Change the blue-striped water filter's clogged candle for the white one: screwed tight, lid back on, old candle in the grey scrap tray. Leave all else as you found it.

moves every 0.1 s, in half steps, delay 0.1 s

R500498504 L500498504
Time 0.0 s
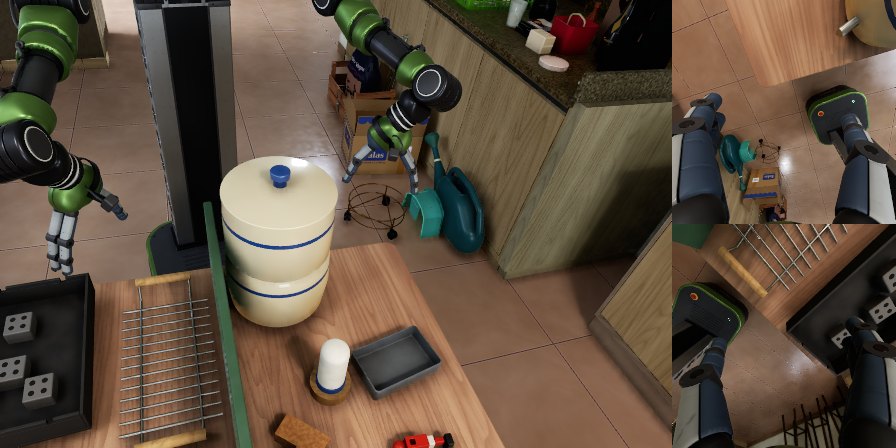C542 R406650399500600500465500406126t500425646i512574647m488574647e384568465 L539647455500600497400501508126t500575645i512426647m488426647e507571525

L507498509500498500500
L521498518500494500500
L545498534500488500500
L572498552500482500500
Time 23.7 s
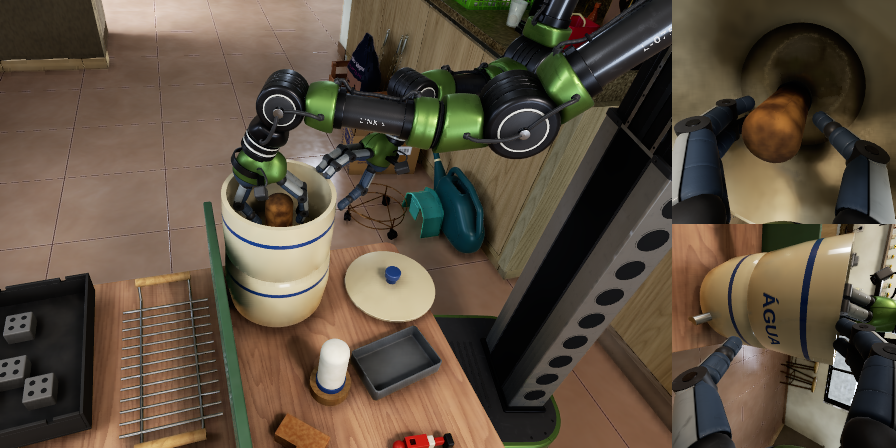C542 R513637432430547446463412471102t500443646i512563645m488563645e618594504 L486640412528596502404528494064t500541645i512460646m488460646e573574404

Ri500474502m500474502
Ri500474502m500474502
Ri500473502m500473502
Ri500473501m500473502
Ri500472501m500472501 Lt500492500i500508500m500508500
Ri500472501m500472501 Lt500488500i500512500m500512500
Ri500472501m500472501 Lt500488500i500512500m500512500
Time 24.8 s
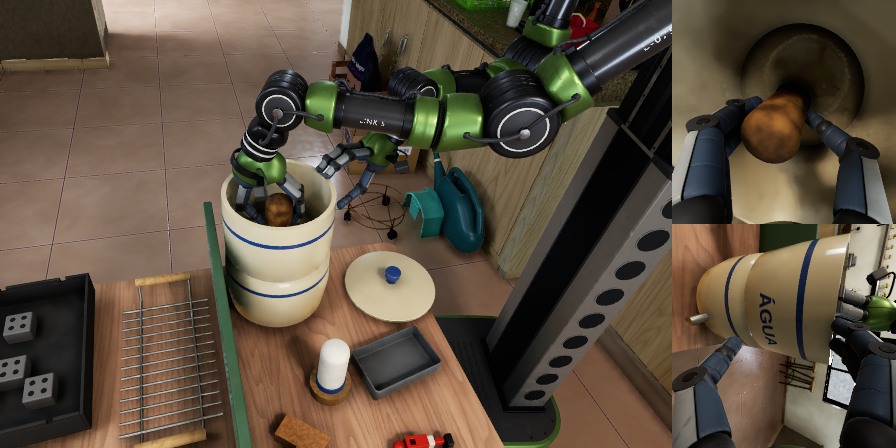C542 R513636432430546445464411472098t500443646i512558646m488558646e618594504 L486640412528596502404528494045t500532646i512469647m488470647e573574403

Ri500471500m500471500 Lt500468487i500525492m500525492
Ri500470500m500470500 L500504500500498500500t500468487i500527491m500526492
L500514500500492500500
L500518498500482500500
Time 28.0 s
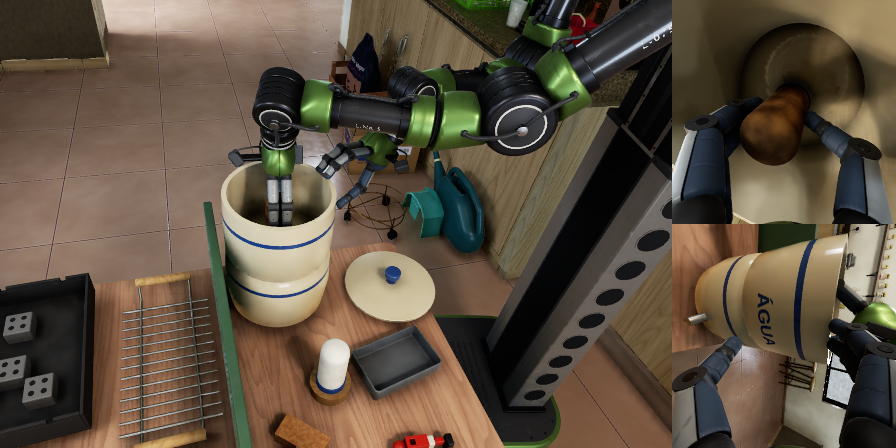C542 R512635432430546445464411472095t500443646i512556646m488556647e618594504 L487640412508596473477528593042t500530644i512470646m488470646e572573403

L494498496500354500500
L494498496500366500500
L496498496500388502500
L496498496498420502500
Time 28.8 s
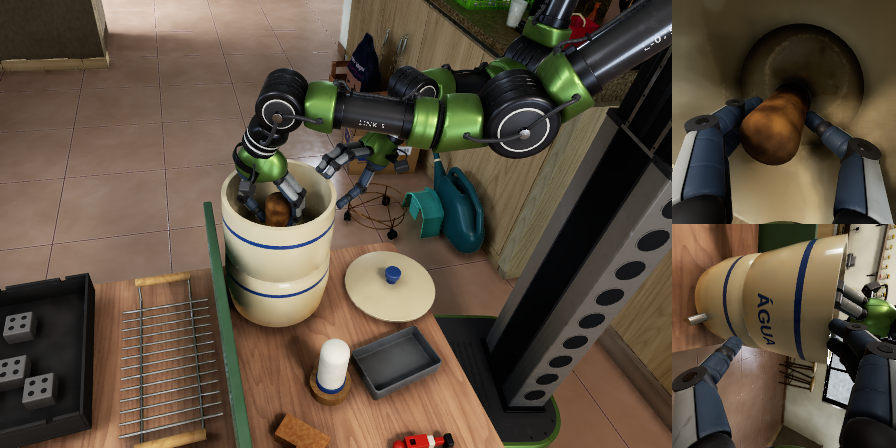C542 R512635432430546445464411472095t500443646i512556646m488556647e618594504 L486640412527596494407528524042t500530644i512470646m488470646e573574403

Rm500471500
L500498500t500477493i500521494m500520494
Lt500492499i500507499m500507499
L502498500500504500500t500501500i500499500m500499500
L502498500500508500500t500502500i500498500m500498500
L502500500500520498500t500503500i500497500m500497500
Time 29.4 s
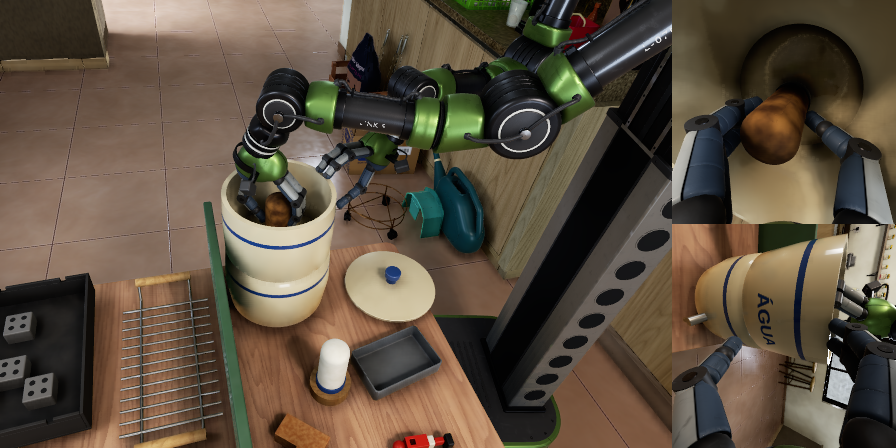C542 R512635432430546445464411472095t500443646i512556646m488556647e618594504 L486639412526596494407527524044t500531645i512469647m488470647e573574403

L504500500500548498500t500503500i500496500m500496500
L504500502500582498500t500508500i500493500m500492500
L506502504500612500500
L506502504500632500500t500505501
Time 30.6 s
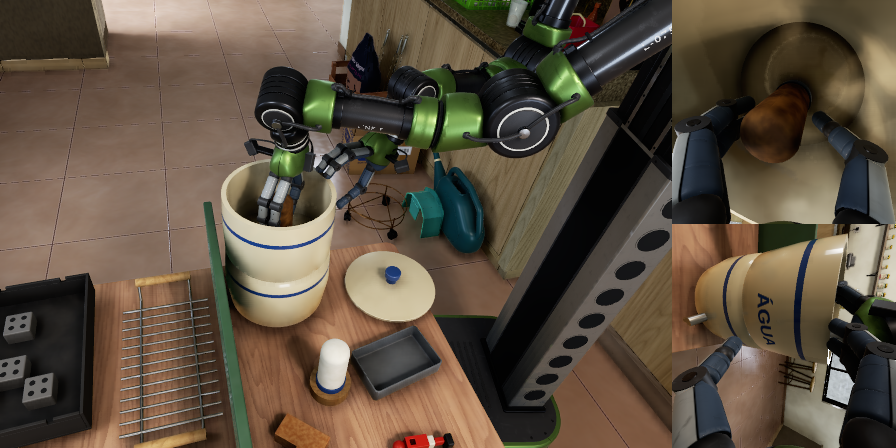C542 R512635432430545445464411472095t500443646i512556646m488556647e618594504 L488639412487596475545528585063t500541646i512461647m488460647e573573403

L502500496500646498500
L502500496500646498500
L500500494500646500500
L500502494500646500500
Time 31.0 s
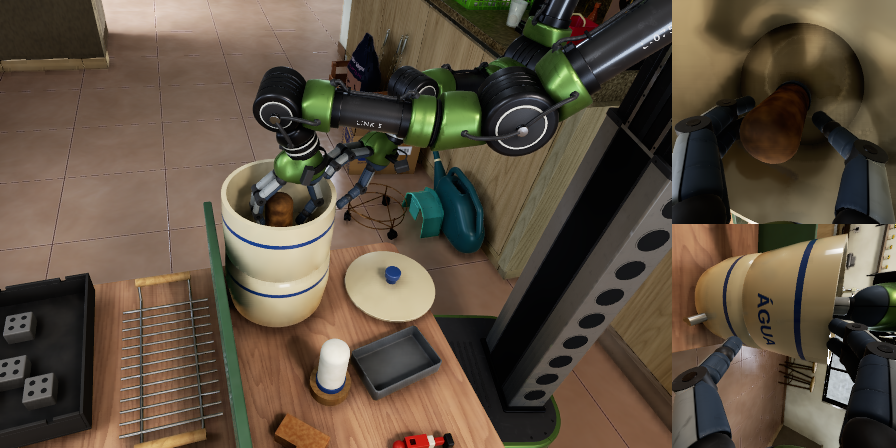C542 R512635432430546445464411472096t500443646i512556646m488556647e618594504 L488639411473596492593528524063t500541646i512460647m488460647e572573403

L500502494500646498500
Ri500472501 L498500494500646498500
L496500496500646500500
L496500496500648500500
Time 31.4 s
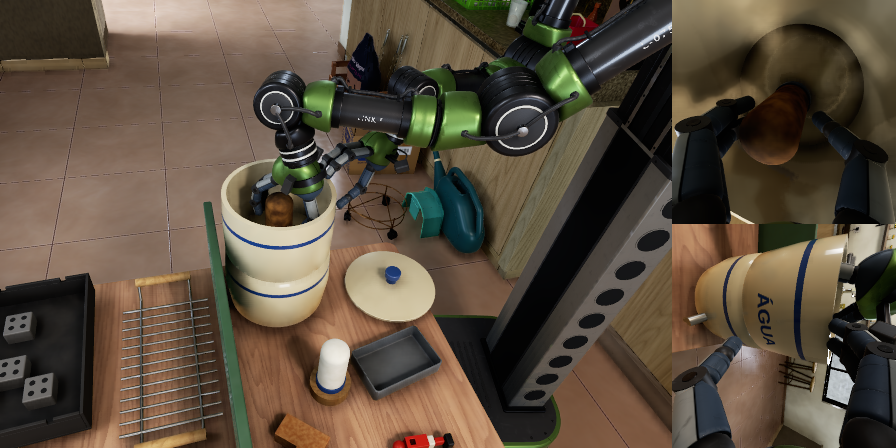C542 R512635432430546445464411472096t500443646i512556646m488556647e618594504 L488640411474596512586528457063t500541646i512460647m488460647e572573404

L496502498498648500500
Ri500472500 L496500498498648500500
L494500500498646500500
L494500500500646502500
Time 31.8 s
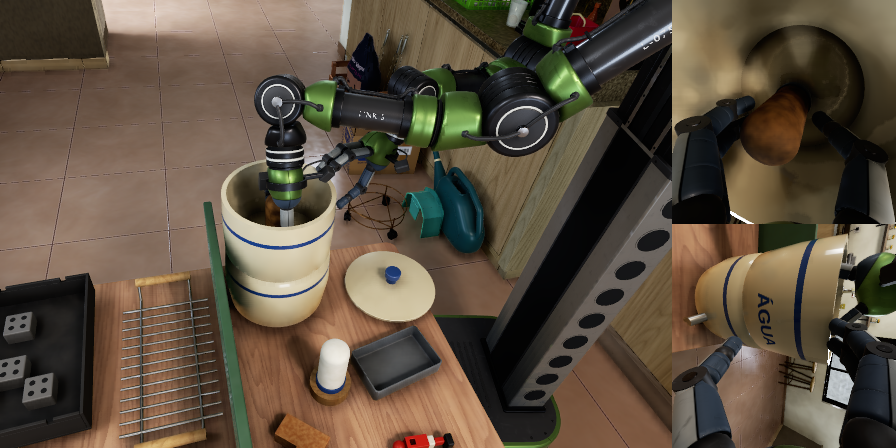C542 R512635432430546445464411472096t500443646i512556647m488556647e618594504 L487639411492596527526528408063t500541646i512460647m488460647e572573404

L494500502500646502500
L496502502500646502500
L496502502500646502500
L496502502500642502500
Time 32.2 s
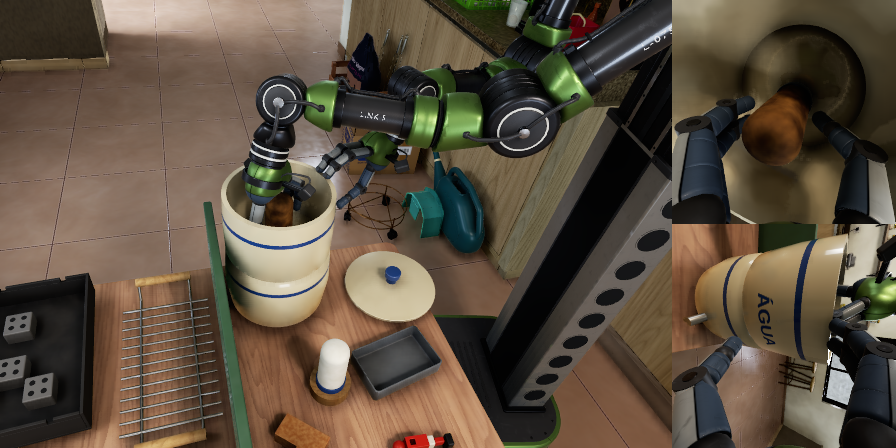C542 R512635432430545445464411472096t500443646i512556647m488556647e618594504 L487639411514596524450528418063t500541646i512460647m488460647e573574404

L496500502500624502500
L496500502500598502500
L498500502500560502500
L498502500500530500500
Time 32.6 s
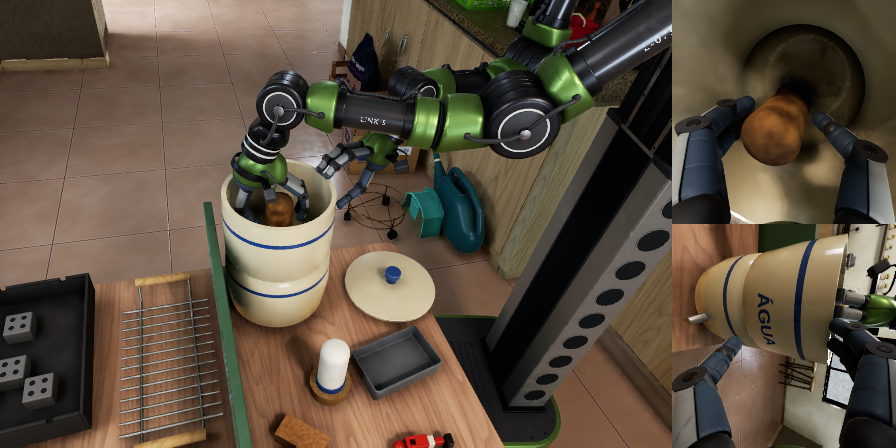C542 R512635432430546445464411472096t500443646i512556647m488556647e618594504 L487639411527596506406528482063t500541646i512460647m488460647e573574403

hold
hold
Ri500472499
hold
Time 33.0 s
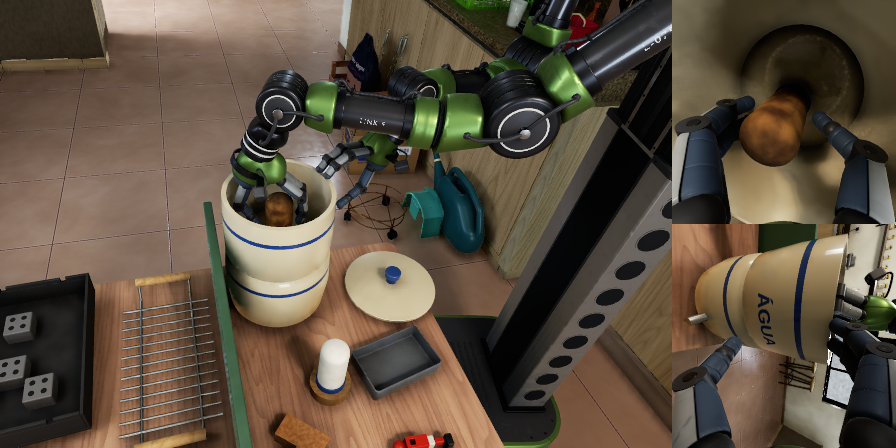C542 R512635432430545445464411472096t500443646i512556647m488556647e618594504 L486640411528596502404528495063t500541646i512460647m488460647e573574403

L500500500t500492500i500508500m500508500
L500500500500498500500t500488500i500512500m500512500
L498500500500488500500t500488500i500512500m500512500
Rm500473500 L498500500500474500500t500488500i500512500m500512500
L500500498500448500500t500494498i500504499m500504499
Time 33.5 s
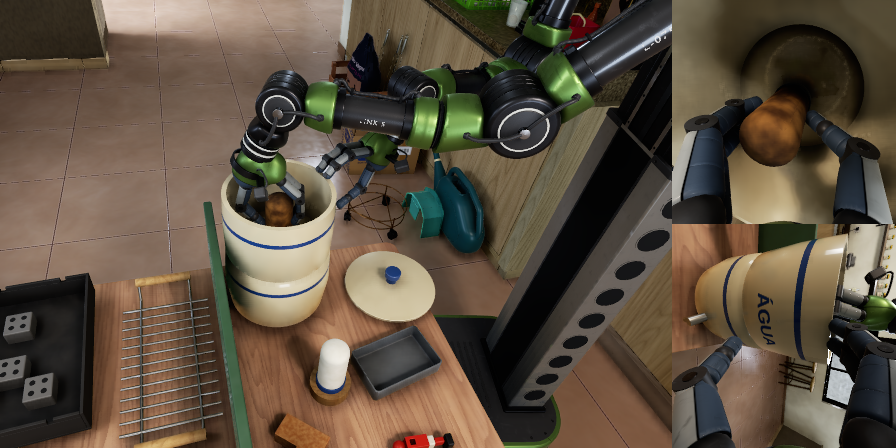C542 R512635432430546445464411472096t500443646i512556646m488556647e618594504 L486640411528596503404528491046t500532646i512469647m488469647e573574403

L500500496500418500500t500482494i500514496m500514496
L502500496500390500500t500470487i500523492m500523492
L504500494500368500500t500467486i500525491m500525491
Ri500473500 L504498494498354500500t500467486i500526491m500527491
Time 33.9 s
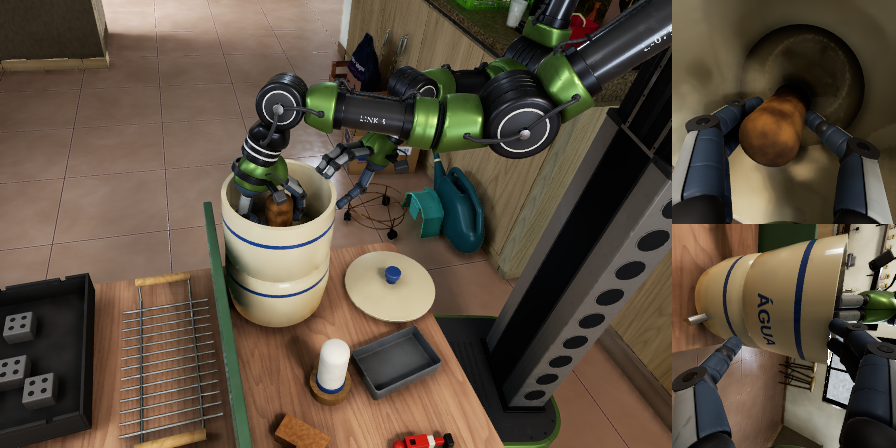C542 R512635432430546445464411472096t500443646i512556646m488556646e618594504 L486640411523596515418528450043t500530645i512470646m488470647e573574403

L506498497498346500500
L506498498498344498500
L508498499500344498500
L508498501500344498500
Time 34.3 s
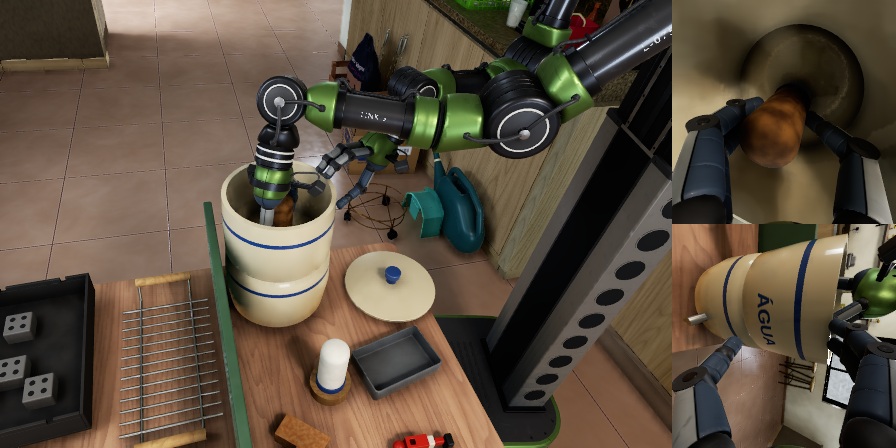C542 R512635432430545445464411472096t500443646i512556646m488556647e618594504 L487640411504596527484528405042t500530645i512470646m488470647e573574404

L508498503500344498500
L506498504500346498500
L506498504500346498500
L503498506500346500500
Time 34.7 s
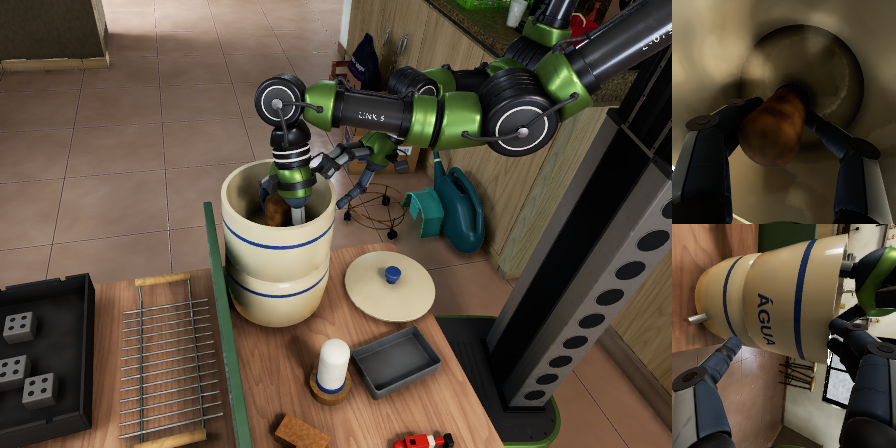C542 R512635432430546445464411472096t500443646i512556646m488556646e618594504 L488640411481596521563528427042t500530645i512470646m488470647e573573404

L503498506500344500500
L501498508500344500500
L499498508502344500500
L498498506502346500500
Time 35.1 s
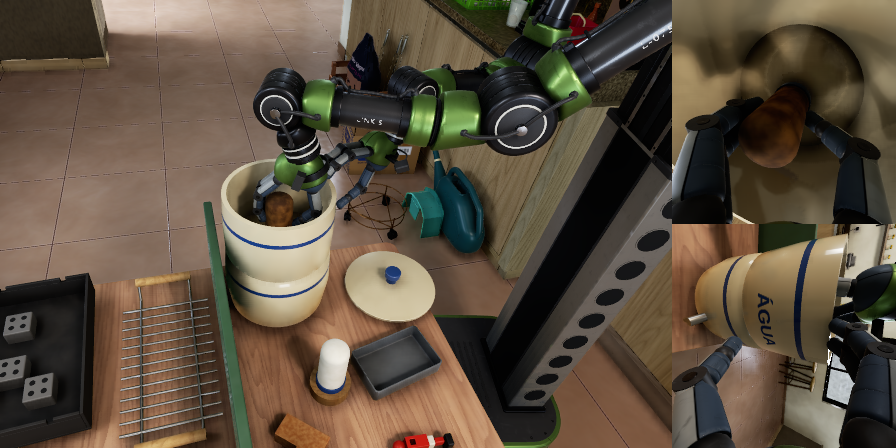C542 R512635432430546445464411472096t500443646i512556646m488556646e618594504 L488640412472596498596528501042t500530645i512470646m488470647e572573404

L498498506502346500500
L496498506502344500500
L494498503502344500500
L494498503500344500500
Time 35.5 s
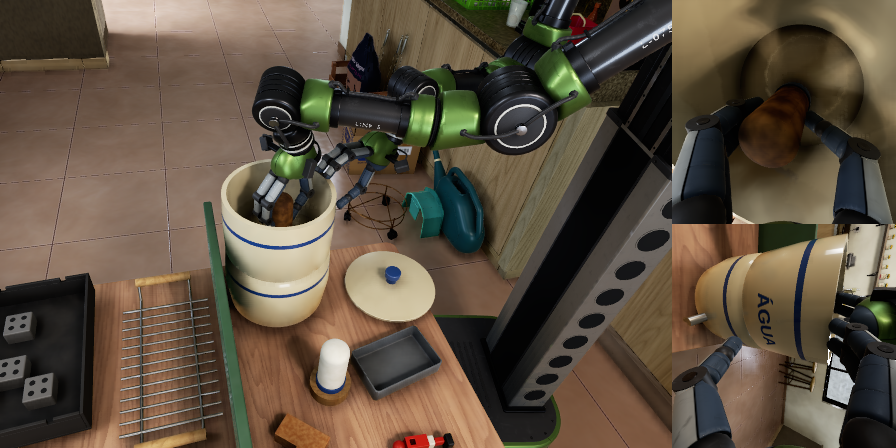C542 R512635432430546445464411472096t500443646i512556646m488556646e618594504 L488640412480596480569528567042t500530645i512470646m488470647e572572404

L494498502500344500500
L494498500500344500500
L494498500500344502500
L494498498500344502500
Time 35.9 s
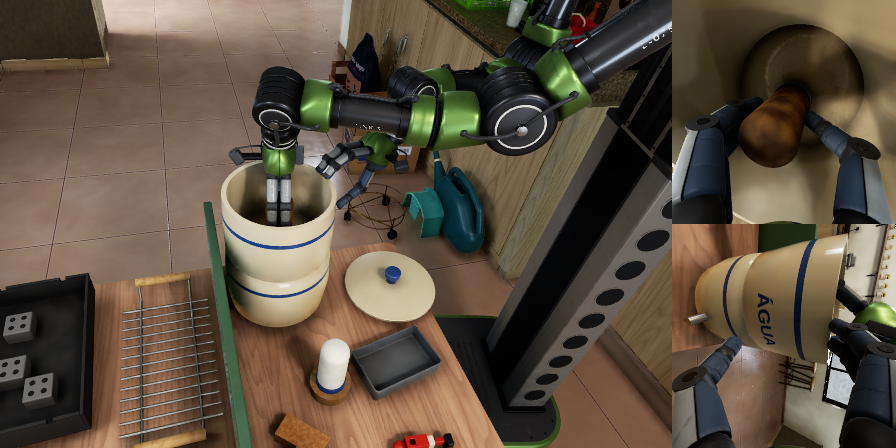C542 R512635432430546445464411472096t500443646i512556646m488556646e618594504 L487639412506596473482528594042t500530645i512470646m488470647e572573403

L494498496500346500500
L496498496500360500500
L496498496500384500500
L498498498498418502500
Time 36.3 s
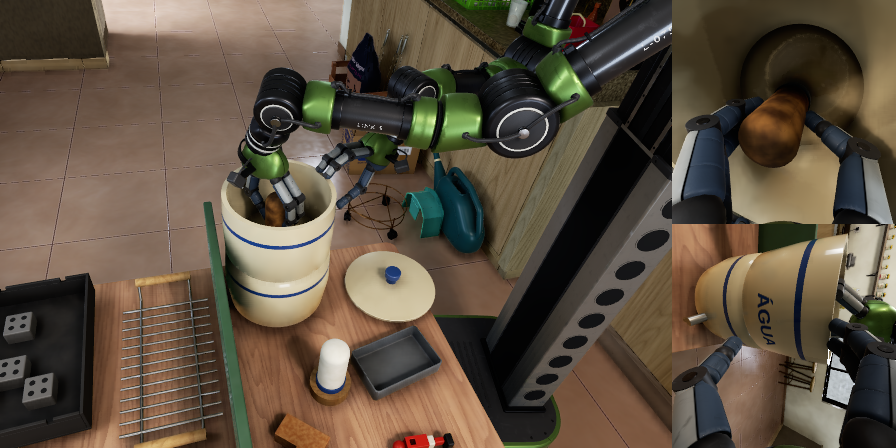C542 R512635432430546445464411472096t500443646i512556646m488556646e618594504 L486639412525596487418528549042t500530645i512470646m488470647e573573403

L500498500498454502500
L500498500498480500500
Ri500474501
hold
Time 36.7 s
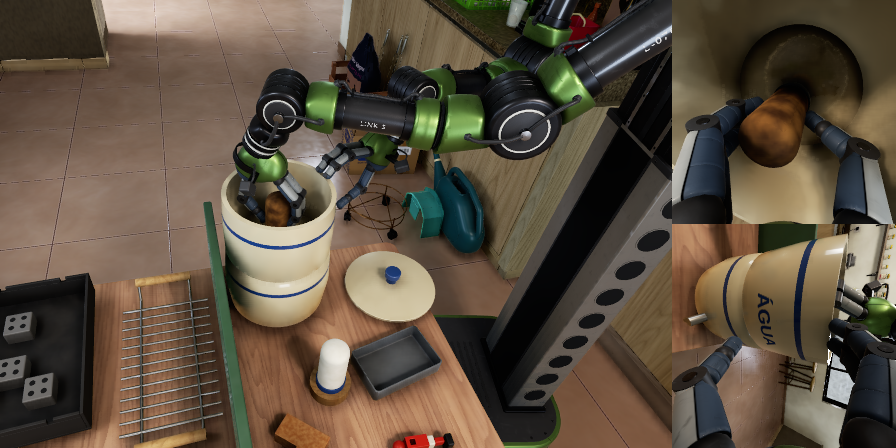C542 R512635432430546445464411472096t500443646i512556646m488556646e618594504 L486639412526596494407527524042t500529645i512470646m488470647e573574403

hold
Rm500473500 L502498502t500475492i500520494m500521494
L504498502498504500500t500491498i500507499m500507499
L504498502498510500500t500501500i500499500m500499500
Rm500473500 L504500502500520498500t500502500i500498500m500498500
L506500502500548498500t500503500i500497500m500497500
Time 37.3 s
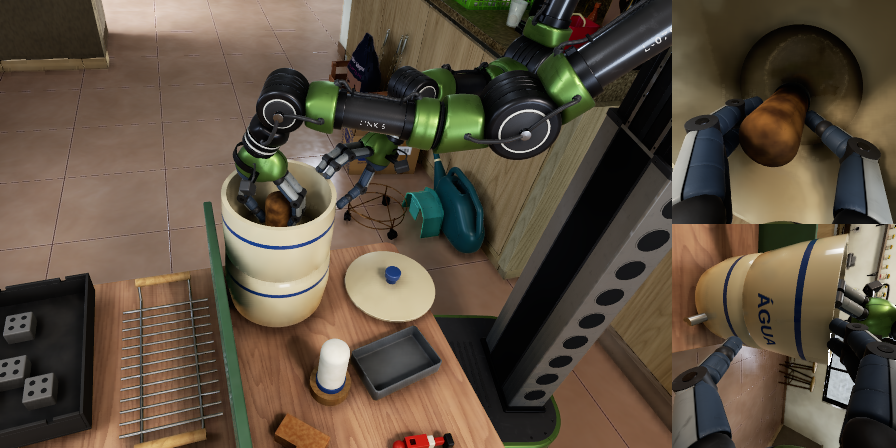C542 R512635432430546445464411472096t500443646i512556647m488556646e618594504 L486639412526596493407527525045t500531645i512469647m488469647e573574403

L506500504500582498500t500503500i500497500m500496500
Ri500473500 L506502504500614500500t500509500i500492500m500492500
L506502504500632500500t500509500i500493500
L506502502500642500500t500506501i500495500
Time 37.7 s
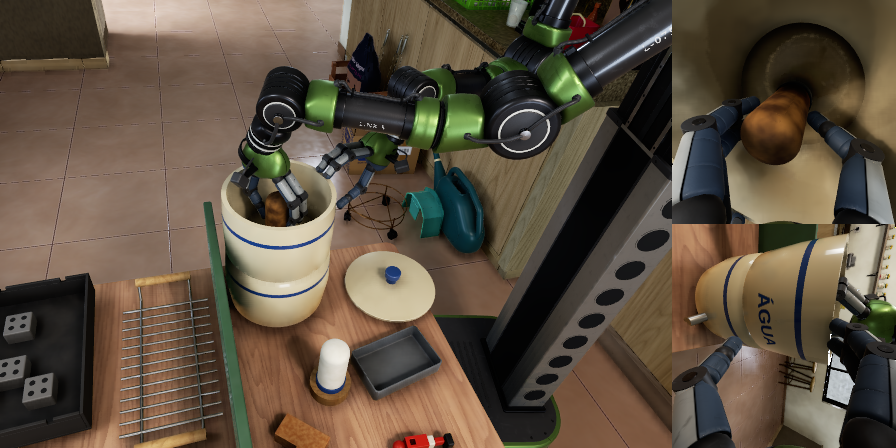C542 R512635432430546445464411472096t500443646i512557647m488556646e618594504 L487639412524596486418528550051t500534645i512466647m488466647e573574403

L506500502500644500500m500498500
Ri500472500 L506500500502646500500
L506500500502646500500t500499500
L506502498502646498500
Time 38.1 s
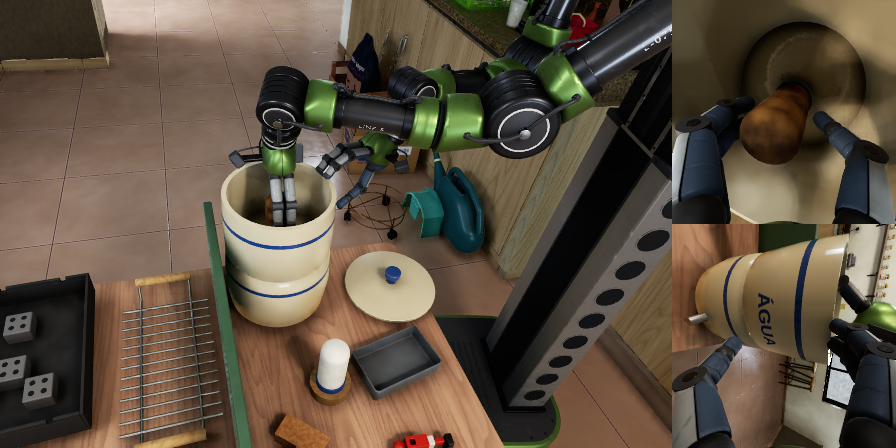C542 R512635432430546445464411472096t500443646i512556646m488556646e618594504 L488639412504596472487528595065t500542646i512460647m488460647e573574403

L504502498500646498500
L504500496500646498500
L502500496500646500500
L502500496502646500500
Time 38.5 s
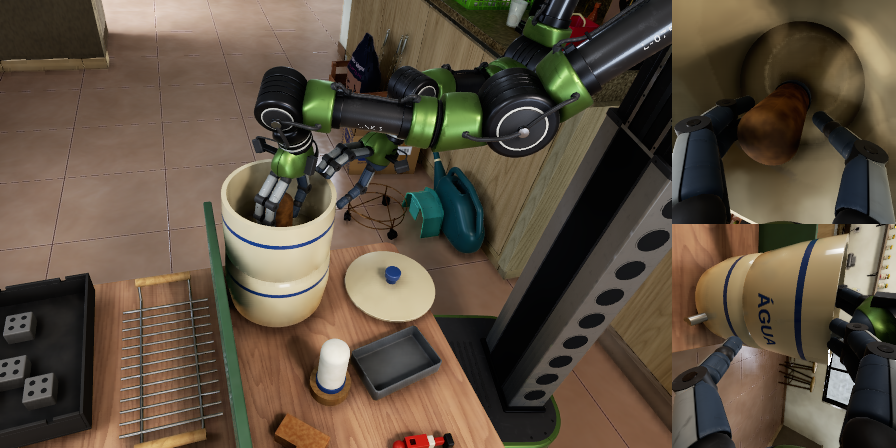C542 R512635432430546445464411472096t500443646i512556646m488556646e618594504 L488639412482596478562528573064t500541646i512460647m488460647e572573403

Rm500472500 L502500494500646498500
L502500494500646498500
L500500494500646498500
L500500496500646498500
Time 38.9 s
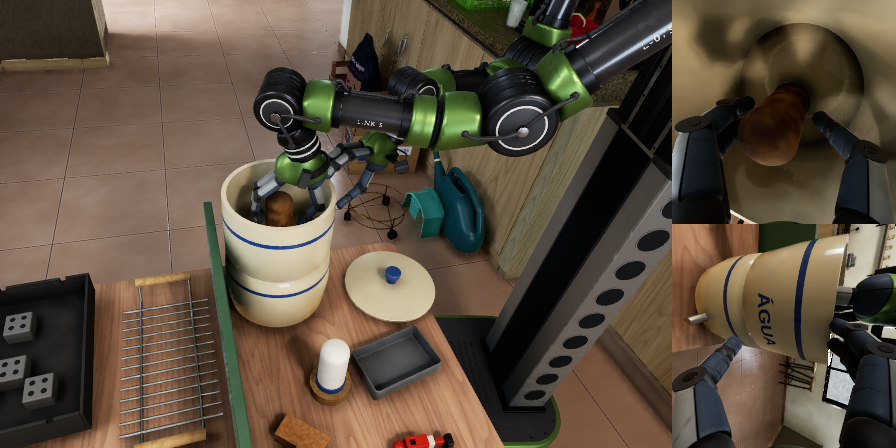C542 R512635432430546445464411472096t500443646i512556646m488556646e618594504 L488639411472596495595528515064t500541646i512460647m488460647e572573404

L498500496500646500500
L496500496500648500500
L496502496498648500500
L496500496498648500500
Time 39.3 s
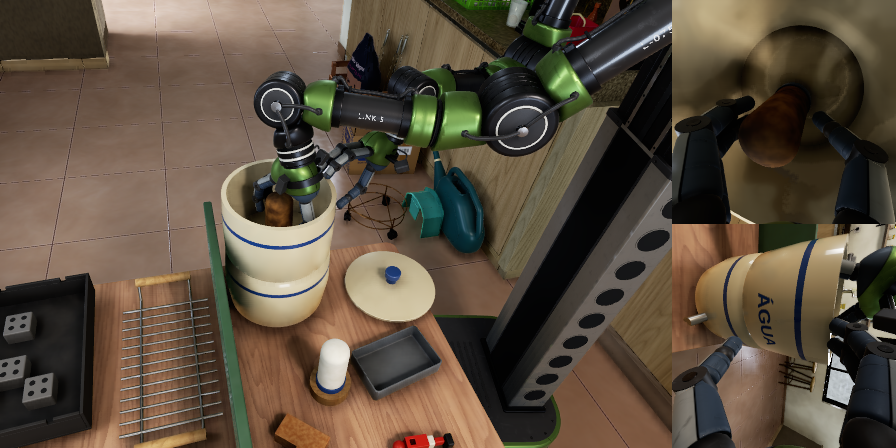C542 R512635432430546445464411472096t500443646i512556646m488556646e618594504 L488639411479596520569529433064t500541646i512460647m488460647e572573404

L496500498498646500500
L494500498500646500500
Ri500471500 L494502500500646500500
L494502502500646502500
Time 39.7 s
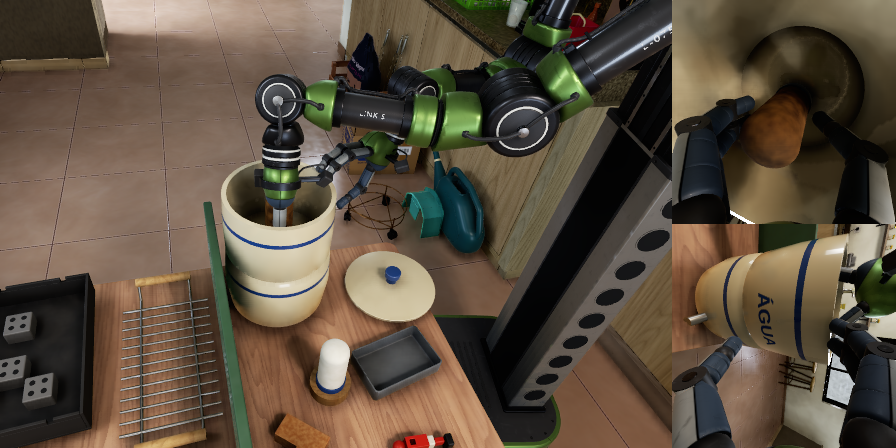C542 R512635432430546445464411472096t500443646i512556646m488556646e618594504 L487639411501596528497528404064t500541646i512460647m488460647e573573404

L496500502500646502500
L496500504500646502500
L496500504500642502500
L496502504500624502500
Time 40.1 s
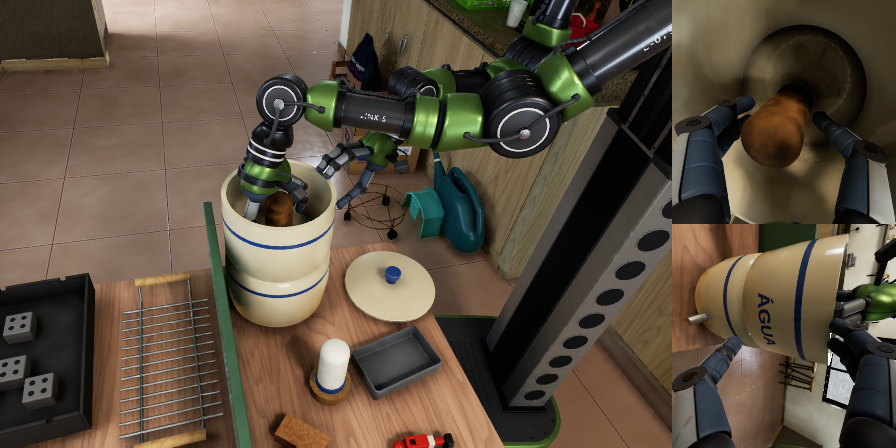C542 R512635432430546445464411472096t500443646i512556647m488556646e618594504 L487639411521596519427528437064t500541646i512460647m488460647e573574404

L496502502500598502500
L498502500500560502500
L500500500500530500500
L500500498
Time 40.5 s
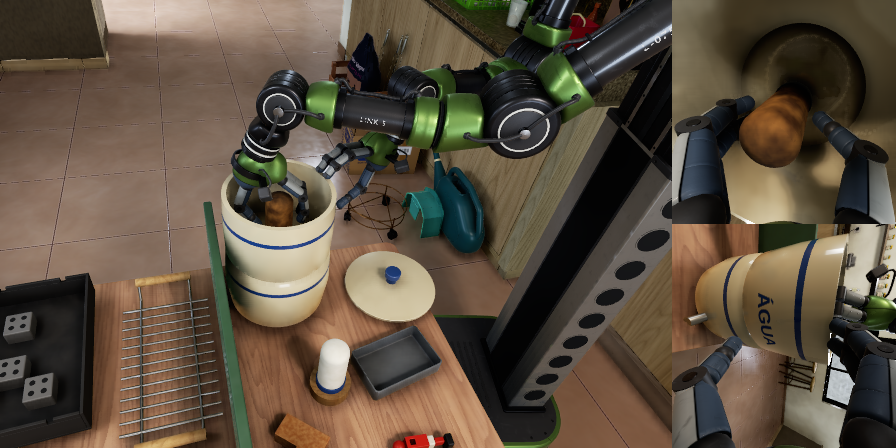C542 R512635432430546445464411472096t500443646i512556647m488556646e618594504 L486640412528596503404528490064t500541646i512460647m488460647e573574404

hold
hold
hold
L498500500500498500500t500492500i500508500m500508500
Ri500471499 L498500500500494500500t500488500i500512500m500512500
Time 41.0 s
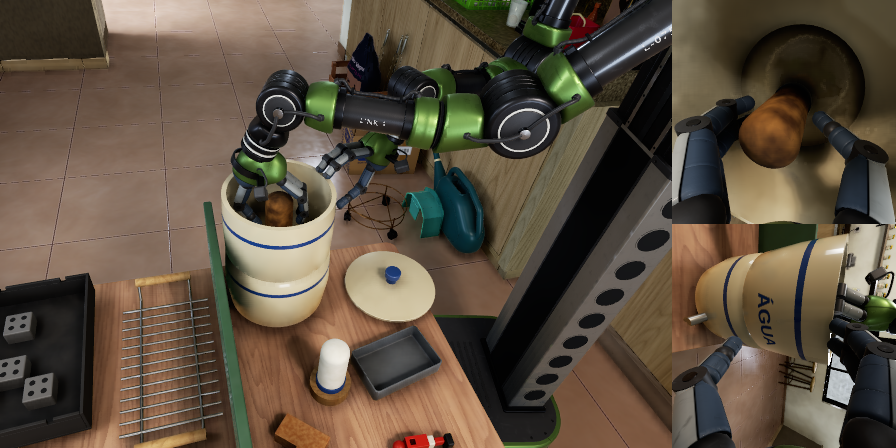C542 R512635432430546445464411472096t500443646i512556647m488556646e618594504 L486640411528596502404528494064t500541646i512460647m488460647e573574403

L498500498500482500500t500488500i500512500m500512500
L500500498500464500500t500488500i500512500m500513500
Rm500472500 L500500496500434500500t500494498i500504499m500504499
L502500494500404500500t500482494i500513496m500513496
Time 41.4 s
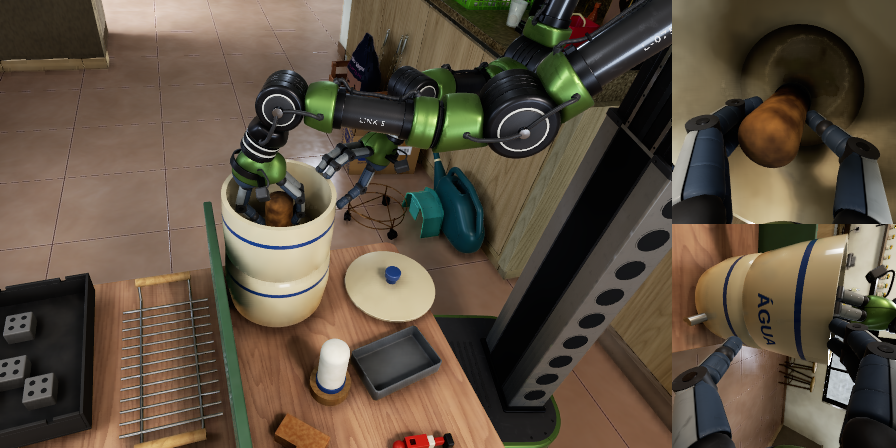C542 R512635432430546445464411472096t500443646i512556646m488556646e618594504 L486639411528596504405528486045t500532646i512469647m488469648e573574403

L502502494500376500500t500470487i500522492m500522492
L505500492500360500500t500468487i500524492m500525492
L506500495498350500500t500467486i500526491m500526491
Ri500471500 L508498495498346500500
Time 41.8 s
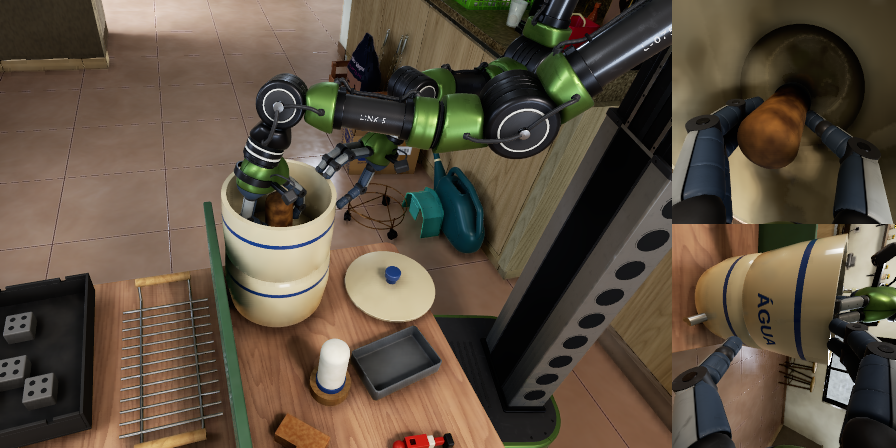C542 R512635432430546445464411472096t500443646i512556646m488556646e618594504 L486640411522596518424528442043t500530645i512470646m488470647e573574403

L508498497498344498500
L508498499500344498500t500468487
L508498501500344498500
L508498503500346498500
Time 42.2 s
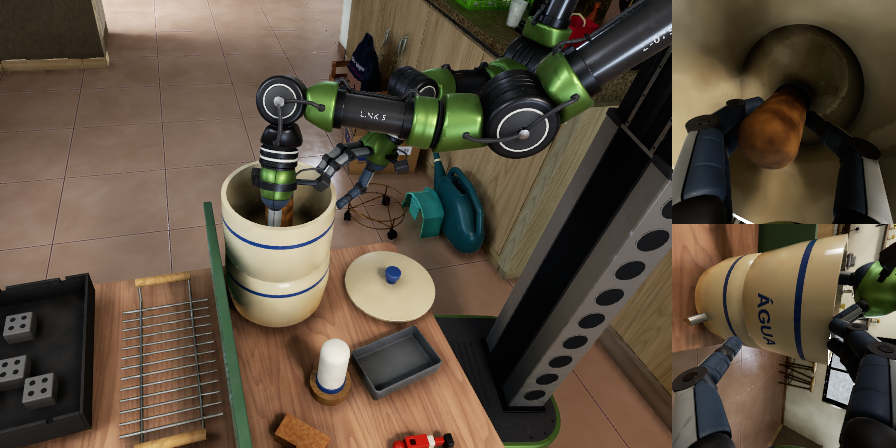C542 R512635432430546445464411472096t500443646i512556646m488556646e618594504 L487640411498596528505528404042t500530645i512470646m488470647e573574404

L508498505500346498500
L506498504500346498500
L503498506500344498500
L503498506500344500500
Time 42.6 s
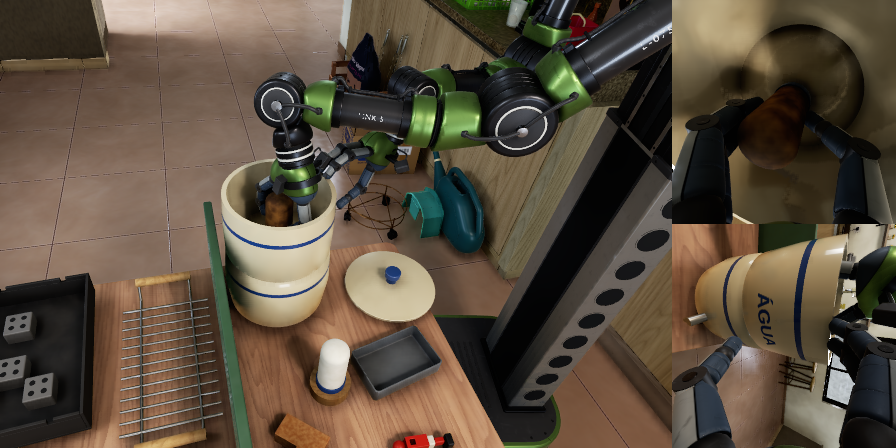C542 R512635432430546445464411472096t500443646i512556646m488556646e618594504 L488640411477596516577528442042t500530645i512470646m488470647e572573404

L502498506500344500500
L500498506500346500500
L498498506502346500500
L496498506502344500500
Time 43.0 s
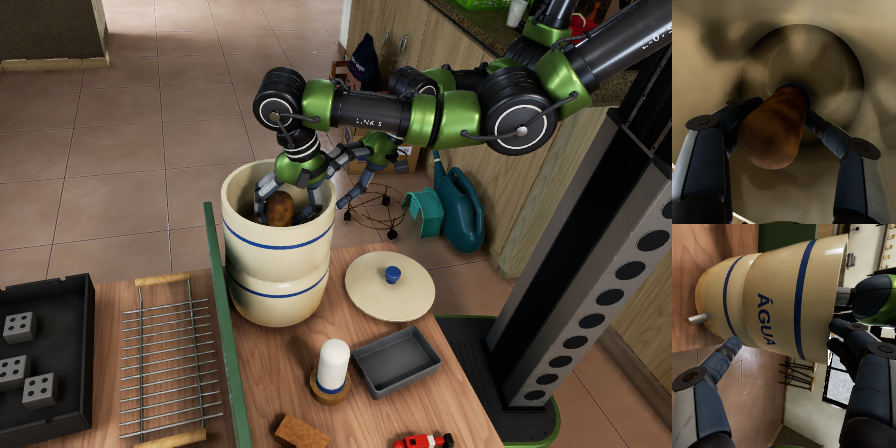C542 R512635432430546445464411472096t500443646i512556646m488556646e618594504 L488640412473596493593528522042t500530645i512470646m488470647e572573404

L496498504502344500500
L494498503500344500500
L494498502500344500500
L494500500500344500500
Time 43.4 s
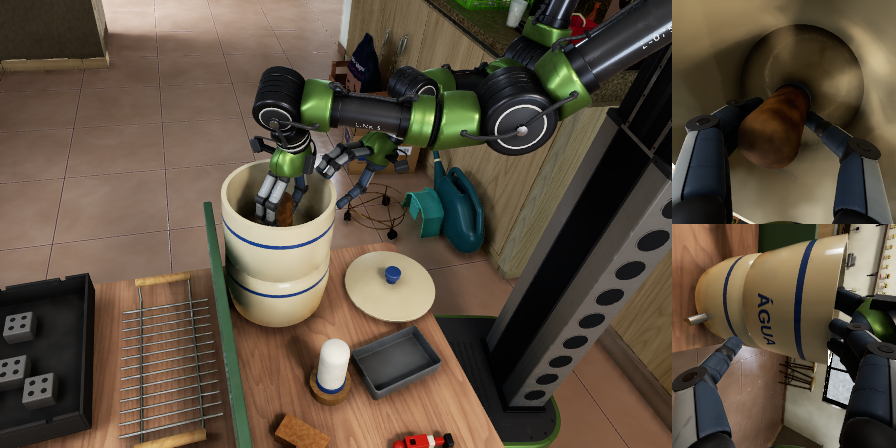C542 R512635432430546445464411472096t500443646i512556646m488556646e618594504 L487639412488596475543528586042t500530645i512470646m488470647e572573403

L494500500500344502500
L494498498500344502500
L494498496500344502500
L495496494500350500500
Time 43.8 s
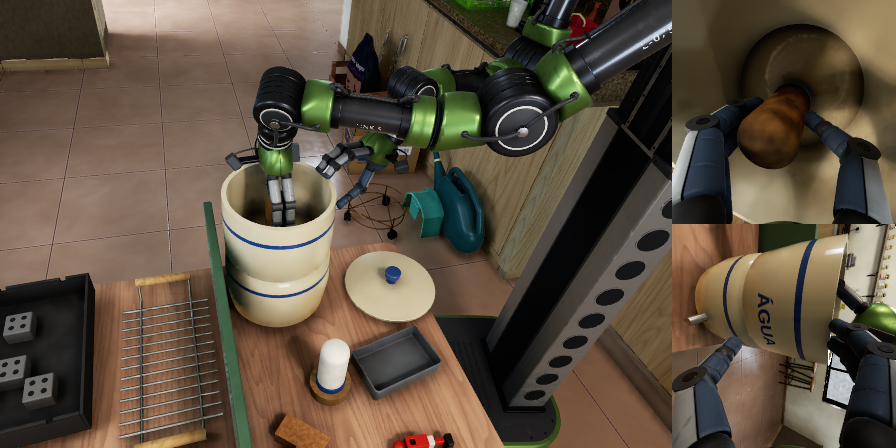C542 R512635432430546445464411472096t500443646i512556646m488556646e618594504 L487639412509596473471528592042t500530645i512470646m488470647e572573403

Ri500472501 L497492494500370500500
L498488496498400500500
L498488498498438502500
Rm500471500
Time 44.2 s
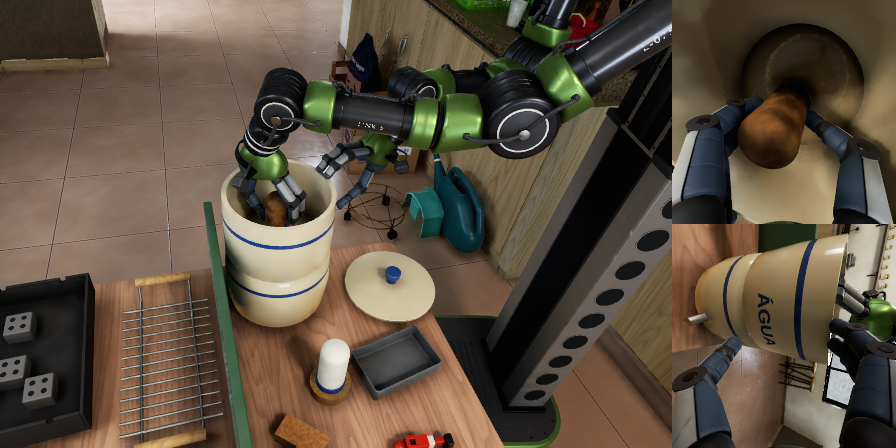C542 R512635432430546445464411472096t500443646i512556646m488556646e618594504 L486639412526596489414528543042t500530645i512471646m488470647e573574403

hold
Ri500471500
hold
hold
L500494500t500483496i500514497m500514497
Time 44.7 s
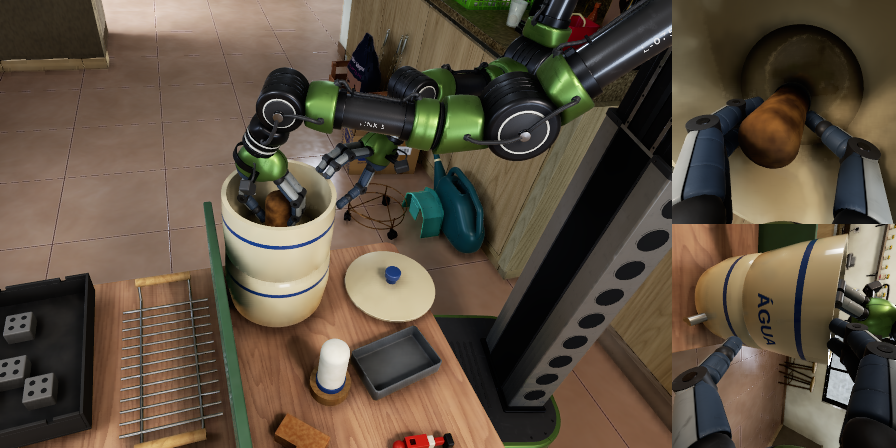C542 R512635432430545445464411472096t500443646i512556647m488556646e618594504 L486639412527596493407527525042t500530645i512471646m488471647e574574403

L502500500500502500500t500500499i500501500m500501500
L502502500500506500500t500501500i500499500m500499500
L502502500500516498500t500502500i500497500m500497500
L504502502500546498500t500502500i500496500m500496500
L504502502500580498500t500507500i500492500m500491500
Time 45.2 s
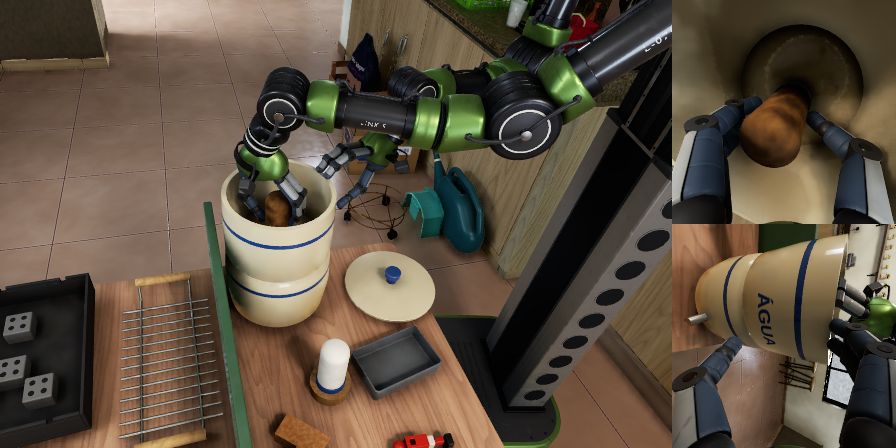C542 R512635432430546445464411472096t500443646i512556647m488556646e618594504 L486639412526596492408527528047t500533645i512468647m488469647e574574403

L506504502500614500500t500509500
L506504504500632500500
L506502504500642500500t500503501
L506502502500646500500
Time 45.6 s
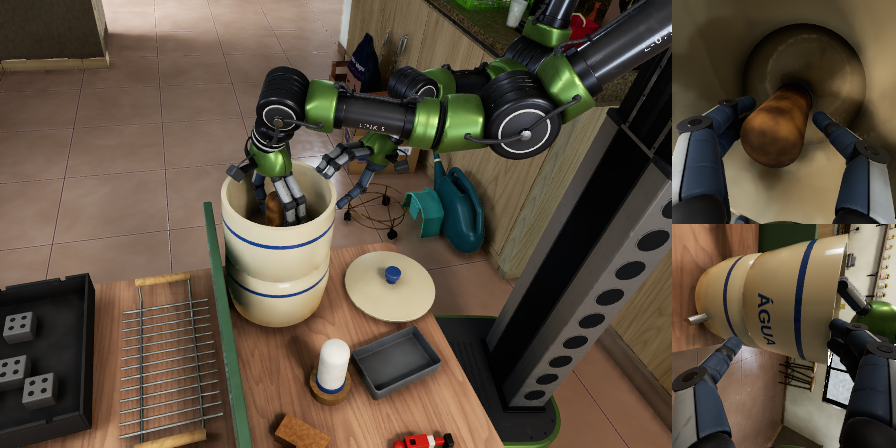C542 R512635432430546445464411472096t500443646i512556647m488556646e618594504 L487639412517596478442528577064t500541645i512461647m488460647e573574403

L506500500502646500500
L506502500502646500500t500499500
L506500498502646498500
L504502498500646498500
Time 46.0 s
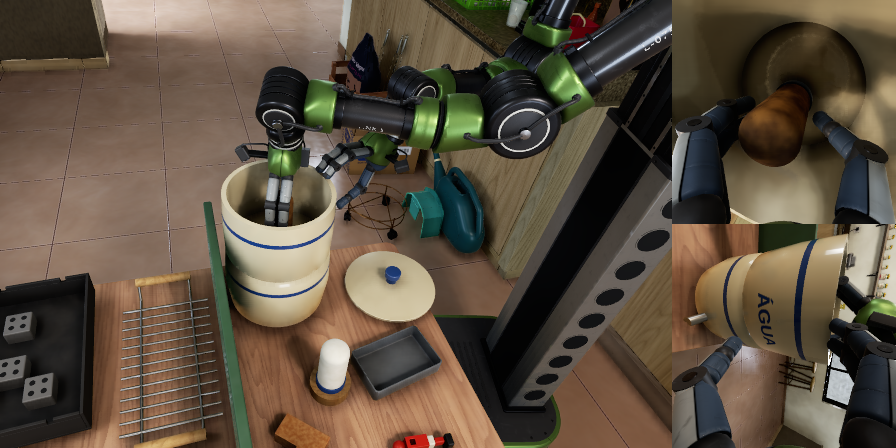C542 R512635432430546445464411472096t500443646i512556647m488556646e618594504 L488639412495596472517528594064t500541646i512461647m488460647e573574403

L504500496500646498500
L504500496500646500500
L502500496502646498500
L502500494500646498500
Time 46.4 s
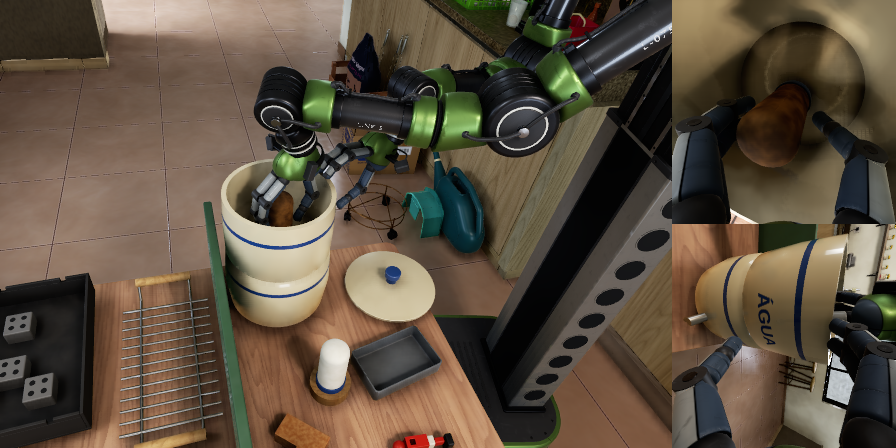C542 R512635432430546445464411472096t500443646i512556647m488556646e618594504 L488639411476596484581529551063t500541646i512461647m488460647e572573403

L500500494500646498500
Ri500471499 L500500494500646500500
L500500496500646500500
L498500496500646500500
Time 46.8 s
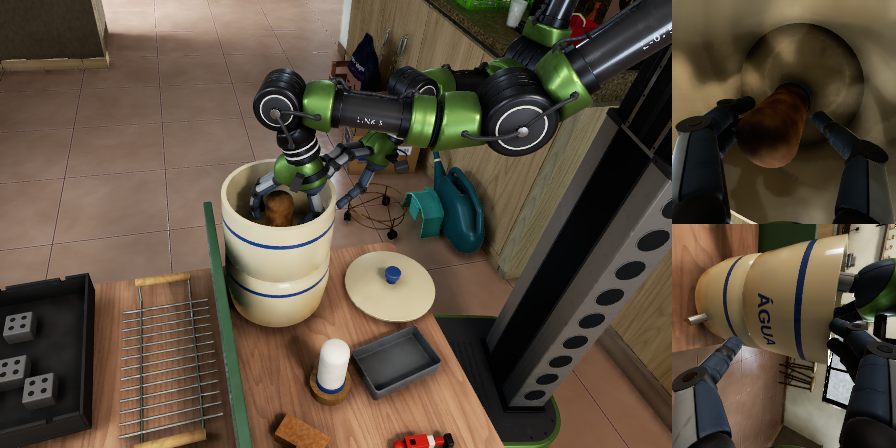C542 R512635432430546445464411472096t500443646i512556646m488556646e618594504 L488639411472596507593529475063t500541646i512461647m488460647e572573403

L496500496498646500500
L496500496498648500500
L496500496498648500500
L496502498498648500500
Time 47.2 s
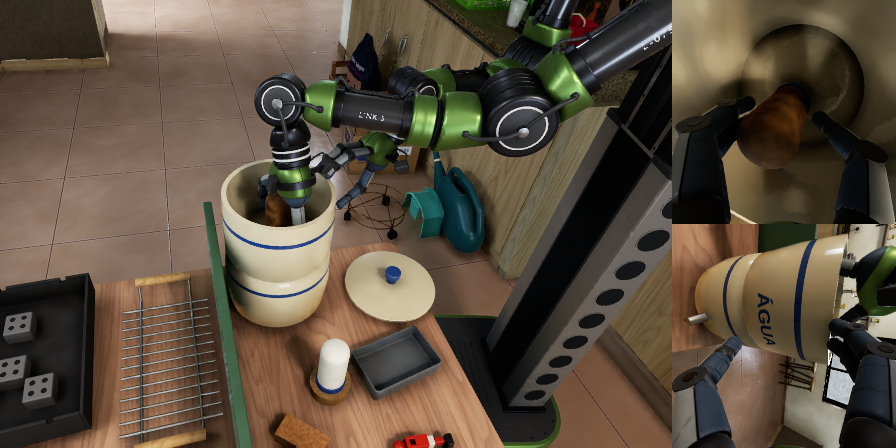C542 R512635432430546445464411472096t500443646i512556646m488556646e618594504 L487639411486596525545529415063t500541646i512461647m488460647e573573404

L494502498498646500500
L494502500498646500500
Ri500471500 L494500502500646500500
L496500504500646500500
